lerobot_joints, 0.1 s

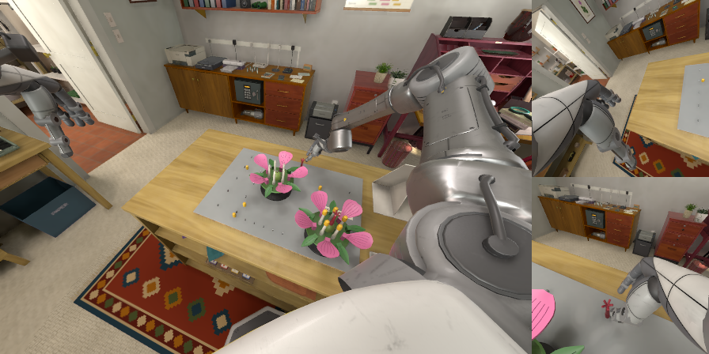R joints 85 74 -129 78 -129 8 -58, 666 -520 107, 27 38 -89, 74 -67 -6, 19, tips 14 26 134, 17 75 136, 7 47 80, -11 43 72. L joints 79 65 -45 129 73 -99 76, 587 191 483, 0 0 -100, -100 0 0, 104, tips 9 10 133, 25 -112 135, 6 -113 135, -11 -113 131. Torso joints 836. Base. Head -25 47. Camera 129 -35 694, 62 -29 -73, -42 -91 0
{"right_j1.pos": 85.2, "right_j2.pos": 74.2, "right_j3.pos": -128.7, "right_j4.pos": 78.2, "right_j5.pos": -129.3, "right_j6.pos": 8.2, "right_j7.pos": -58.3, "right_grip.pos": 18, "right_thumb_x.pos": 14.5, "right_thumb_y.pos": 25.9, "right_thumb_z.pos": 134.3, "right_index_x.pos": 16.7, "right_index_y.pos": 75.2, "right_index_z.pos": 135.8, "right_middle_x.pos": 6.6, "right_middle_y.pos": 46.7, "right_middle_z.pos": 80.2, "right_ring_x.pos": -11.3, "right_ring_y.pos": 43.4, "right_ring_z.pos": 72.0, "left_j1.pos": 78.5, "left_j2.pos": 65.5, "left_j3.pos": -44.7, "left_j4.pos": 129.1, "left_j5.pos": 73.4, "left_j6.pos": -99.2, "left_j7.pos": 75.8, "left_grip.pos": 100, "left_thumb_x.pos": 8.8, "left_thumb_y.pos": 9.9, "left_thumb_z.pos": 133.1, "left_index_x.pos": 24.9, "left_index_y.pos": -112.5, "left_index_z.pos": 134.8, "left_middle_x.pos": 6.5, "left_middle_y.pos": -112.5, "left_middle_z.pos": 135.3, "left_ring_x.pos": -11.4, "left_ring_y.pos": -113.3, "left_ring_z.pos": 131.3, "t1.pos": 836.2, "forward.pos": 0.0, "left.pos": 0.0, "turn_left.pos": 0.0, "pan.pos": -24.8, "tilt.pos": 46.9}

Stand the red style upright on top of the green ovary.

{"right_j1.pos": 89.3, "right_j2.pos": 72.3, "right_j3.pos": -130.3, "right_j4.pos": 81.3, "right_j5.pos": -125.5, "right_j6.pos": 20.2, "right_j7.pos": -60.8, "right_grip.pos": 18, "right_thumb_x.pos": 14.8, "right_thumb_y.pos": 26.0, "right_thumb_z.pos": 134.3, "right_index_x.pos": 16.5, "right_index_y.pos": 75.4, "right_index_z.pos": 135.7, "right_middle_x.pos": 7.0, "right_middle_y.pos": 46.7, "right_middle_z.pos": 79.6, "right_ring_x.pos": -11.3, "right_ring_y.pos": 43.4, "right_ring_z.pos": 71.9, "left_j1.pos": 78.6, "left_j2.pos": 65.4, "left_j3.pos": -44.7, "left_j4.pos": 129.1, "left_j5.pos": 73.4, "left_j6.pos": -99.2, "left_j7.pos": 75.8, "left_grip.pos": 100, "left_thumb_x.pos": 8.8, "left_thumb_y.pos": 9.9, "left_thumb_z.pos": 133.1, "left_index_x.pos": 24.9, "left_index_y.pos": -112.5, "left_index_z.pos": 134.8, "left_middle_x.pos": 6.5, "left_middle_y.pos": -112.5, "left_middle_z.pos": 135.3, "left_ring_x.pos": -11.4, "left_ring_y.pos": -113.3, "left_ring_z.pos": 131.3, "t1.pos": 836.1, "forward.pos": 0.0, "left.pos": 0.0, "turn_left.pos": 0.0, "pan.pos": -24.8, "tilt.pos": 46.9}
